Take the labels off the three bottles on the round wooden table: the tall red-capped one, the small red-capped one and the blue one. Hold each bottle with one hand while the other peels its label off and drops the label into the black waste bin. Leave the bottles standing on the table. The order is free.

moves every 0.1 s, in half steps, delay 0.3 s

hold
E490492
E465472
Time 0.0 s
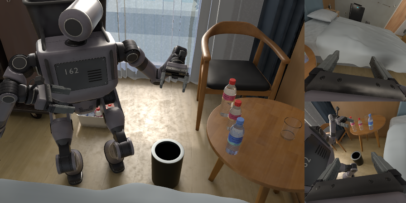C537 R420660457582544537534516407094e334693451 L523673500480537409402493519094e509710585

E436447
E416431
E418433
E441452
hold
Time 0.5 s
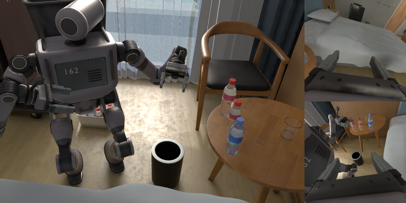C537 R420660457582544537534515407094e334693451 L523673500480537409402493519094e509710585

hold
hold
hold
hold
hold
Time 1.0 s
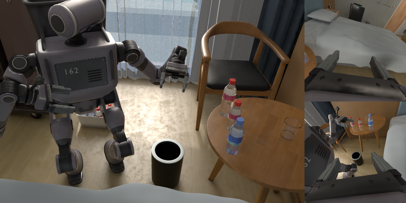C537 R420660457582544537534515407094e334693451 L523673500480537409402493519094e509710585

L513500495502498499464
L531502490502496499500
L557504483504492498500
L578504475506490499500
L593504469508486498500
L599504468507484496500
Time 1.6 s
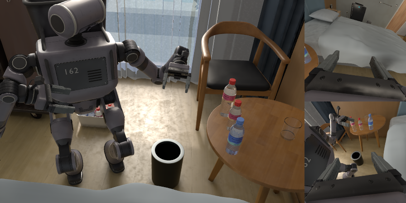C537 R420660457582544537534515407094e334693451 L529674498483539409401493516094e512708584

L601504467509486495500
L602504469509486495500
L602506469507484496500
L600506470507484496500
L601504467507484496500
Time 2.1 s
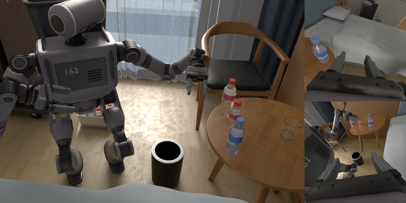C537 R420660457582544537534515407094e334693451 L555675489495546411400495503058e525698580

L601504467507486496500
L597504469508486498500
L586504473507486496500
L565502480505490497500
L543502488504492498500
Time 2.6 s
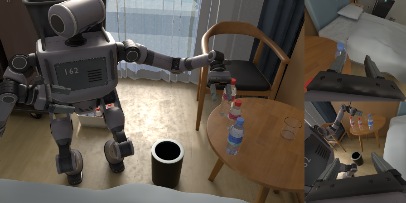C537 R420660457582544537534515407094e334693451 L582676481507552415400498490058e536682575

L522500495
hold
hold
hold
L502508492
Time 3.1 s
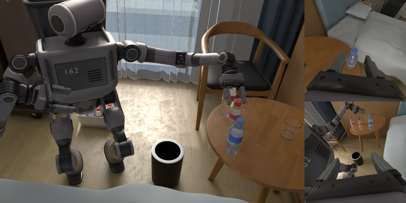C537 R420660457582544537534515407094e334693451 L592677478513555417401500485058e540675572

L507516480
L512526468
L516534459
L516538455
L514536456
L508532461
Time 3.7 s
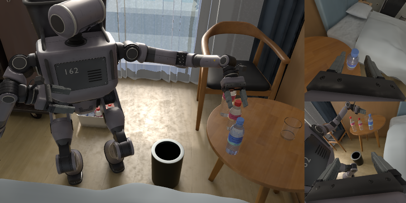C537 R420660457582544537534515407094e334693451 L595682471513555417401500485058e541674568

L505526468
L504516477
L503510485
L502504492
hold
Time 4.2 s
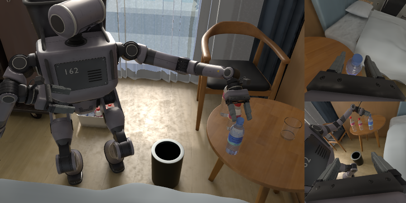C537 R420660457582544537534515407094e334693451 L597689462513555417401500485058e541678557

hold
L500500500500500500464
hold
hold
hold
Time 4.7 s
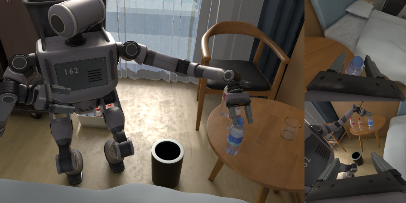C537 R420660457582544537534515407094e334693451 L597690461513555417401500485057e541678556

hold
hold
hold
hold
hold
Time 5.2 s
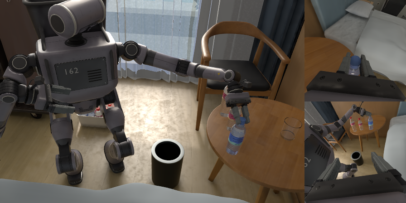C537 R420660457582544537534515407094e334693451 L597690461513555417401500485029e541678556

hold
L501498502
L498494501
L493486499
L487476498
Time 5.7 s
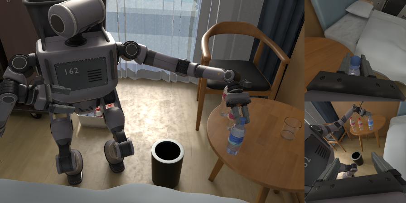C537 R420660457582544537534515407094e334693451 L597690461513555417401500485029e541678556

L474468494
L457466492
L439468488
L423472485498502501500
L410478481498504501500e499496523
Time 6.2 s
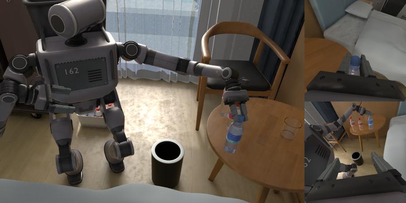C537 R420660457582544537534516407094e334693451 L590684459513555417401500484029e542676559

L401482482e499496519
L397484479500502500500
L397484479500502500500
L396484477
R500502500500500500492 L397482479498504501500
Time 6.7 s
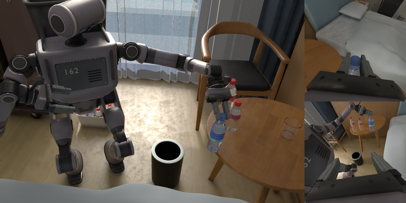C537 R420659457582544537534515407094e334693451 L567680454512555417401500486029e542674565

R508508498499504498500 L397482479
R521516493499510494500 L400480480
R537530489496516489500 L402478479500502500500
R550542484495522487500 L402476479
R560550481494526485500 L403474481500502500500
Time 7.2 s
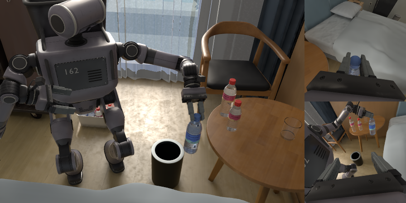C537 R423662456585542533530514406086e335695452 L537675448510554417401500488030e541677559

R565554478495528482500 L403472481
R565554478494528481500 L404474480498504501500
R565554478492528482500 L404474480
R564554479492530482500 L403474481500502500500
R563554477494530481500e538554568 L403474481500502500500
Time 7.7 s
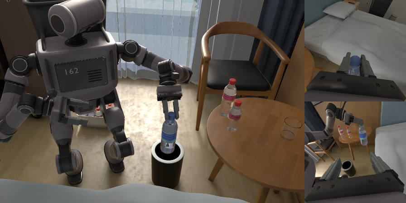C537 R438674451594531512510507401086e337708462 L514669443509554417401500489029e538682539

R563554477494530481500 L407474480
R564554479495528482500 L415476483
R559552479493528483500 L426480486500502500500
R554546482494526485500 L441484489e473480451
R541536487496518489500 L459488493e485474469
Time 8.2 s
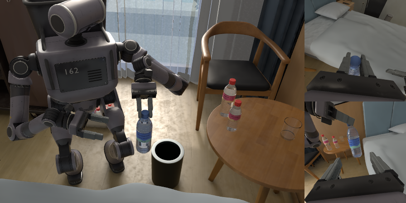C537 R457690444598512482482501402086e348721480 L486663437508555417400500491030e528680515

R525524491498512492500 L474490494e496480484
R511512496 Le499488494
L496498500
hold
hold
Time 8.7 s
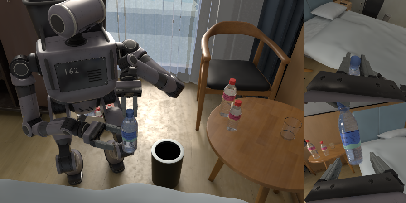C537 R465697441595503470470500405086e356725491 L478661435507555417400500491030e524676507

R509498500
R520500496
R536500494
R547500490
R551500488
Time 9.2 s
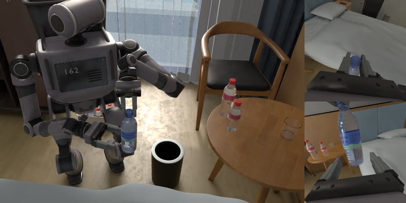C537 R467697441595504470470500405086e358725491 L478661435507555417400500492030e524676507

R550500486
R546500488
R538500490
R526500493
R518500495
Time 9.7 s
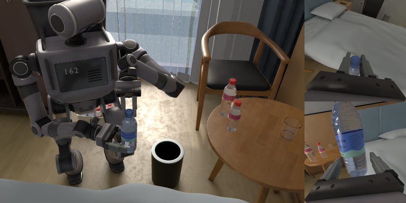C537 R481697438595504470470500405086e369722487 L478661435507555417400500492030e524676507

hold
R502500499
hold
R500500500500500500495
hold
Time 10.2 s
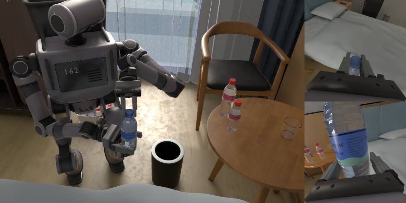C537 R485697437595503470470500405086e373721486 L478661435507555417400500492030e524676507

R500500500500500500495
hold
hold
R498498501500500500495
hold
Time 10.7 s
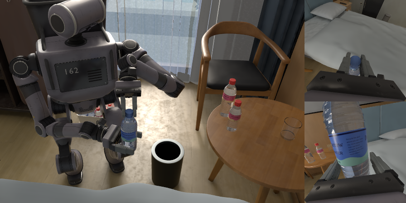C537 R485697436595504470470500405081e373721486 L478661435507555417400500492030e524676507

R500500500500500500495
hold
R500500500500500500495
hold
R500500500500500500495
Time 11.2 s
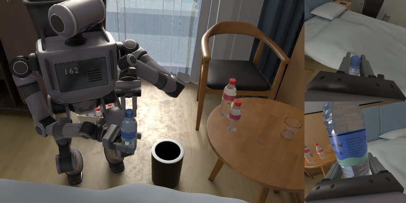C537 R484697436595504470470500405071e373721486 L478661435507555417400500492030e524676507

hold
hold
R500500500500500500495
hold
R500498500500500500495
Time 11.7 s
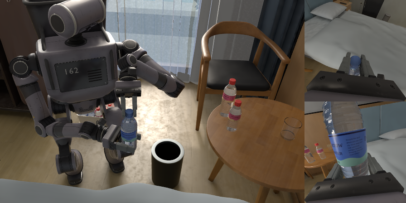C537 R484697436595504470470500405063e373721486 L478661435507555417400500492030e524676507

hold
R501498502500500500495
R500500500500502500490
hold
R500498500500500500500
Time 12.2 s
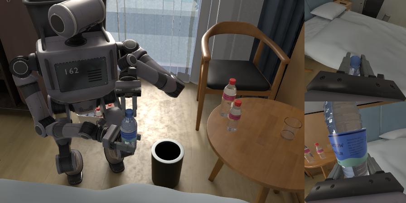C537 R485697436595504470470500405058e373721486 L478661435507555417400500492030e524676507

hold
L500500500500500500520
R498500501500500500504
hold
R500498500
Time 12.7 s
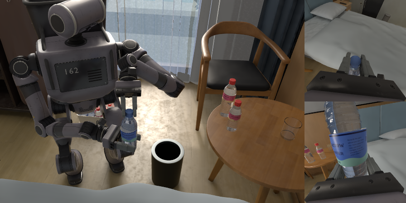C537 R485697436595504470470500405057e373721486 L478661435507555417400500492030e524676507

hold
hold
hold
hold
L500496504
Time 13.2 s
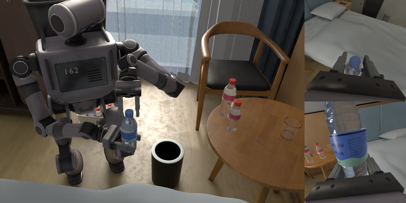C537 R484697436595504470470500405057e373721486 L478661435507555417400500492050e524676507

L500490512e508486502
L498478526e517468506
L497468540e520458507
L500464546497504499500e522466515
R501498502500496500500 L504470544493510499500e524486528
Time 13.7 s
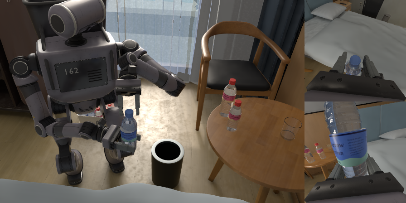C537 R484697436595504470470500405057e373721486 L478657439507554416400500492050e526672508

R500498504500488500500 L510482538488516502500e532506551
R501500506500482500500 L513496532483522502500
R500500504500480500500 L517506527480528502500
R500498504500478500500 L518510524480530502500
R500498504500482500500 L521516521480530504484
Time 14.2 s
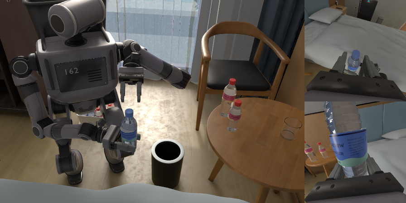C537 R485697438598503479479500402057e370719480 L480652449494545411400499506050e534670519

R499498503500486500500 L519526514478530505500
R501498502500492500500 L521536509479530507500
L520546503479530507500
L521548500482526508500
L515542498484522509500
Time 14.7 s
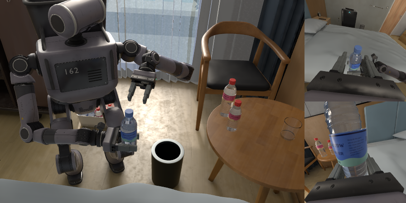C537 R485697438600503492492500400057e364713467 L485658453470529409405499531033e541677552

L511536496488518507500
L512536493487516505500
L512542489487516505500e482558501
L510550485486518508500
L507552484486520508500
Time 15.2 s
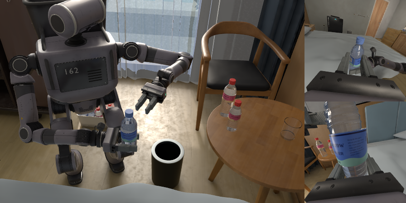C537 R485697438600503492492500400057e364713467 L490671452450513414414500550034e541674567

L502546483488520507500
L496540480489516506500
L492524482493510504500
L491510489
L495502496
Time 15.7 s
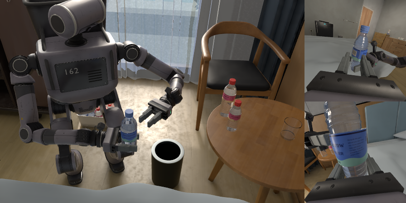C537 R485697438600503492492500400057e364713467 L491684447436500423423499564034e529700561

hold
hold
hold
hold
hold
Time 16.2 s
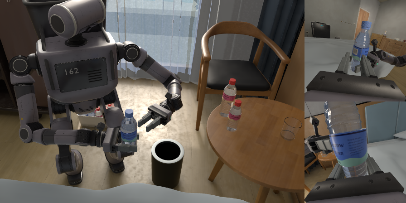C537 R485697438600503492492500400057e364713467 L490684446436500423423500564034e528702559

hold
hold
R498496501
L496498497
R500498500 L493498495
R500500500 L500500500
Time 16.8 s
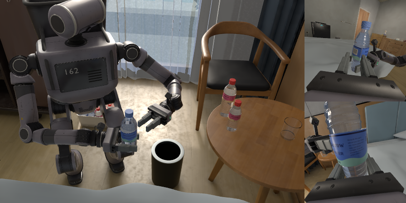C537 R485697438600503492492500400057e364713467 L490684446436500423423500564034e528702559

hold
hold
hold
hold
hold
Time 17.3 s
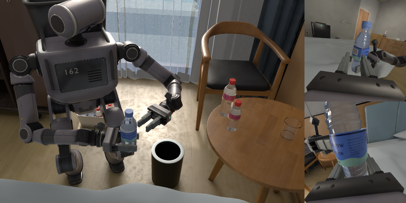C537 R485697438600503492492500400057e364713467 L490684446436500423423500564034e528702558

hold
L500500500500500500466
hold
hold
hold
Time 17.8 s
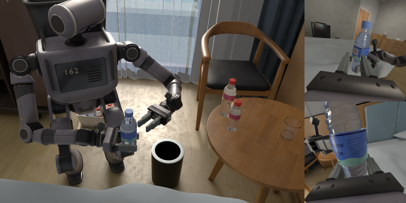C537 R485697438600503492492500400057e364713467 L490684446436500423423500564034e528702558

hold
hold
hold
L501498506
L504496511
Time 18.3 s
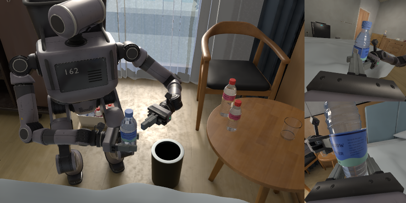C537 R485697438600503492492500400057e364713467 L490684446436500423423500564000e528702558

L502496512
L501496511
L502496512
L503494514
L503494514
L502496512
